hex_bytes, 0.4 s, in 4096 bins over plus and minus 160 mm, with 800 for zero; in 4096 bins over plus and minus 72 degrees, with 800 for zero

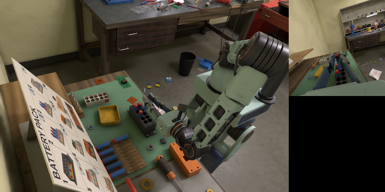R 88 641 692, -53 7 85, 85 -1 53, 17. Base. Camera 795, 7 67 74, 99 -11 0

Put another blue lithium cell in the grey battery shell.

71480C81C7FB813817EED800800800
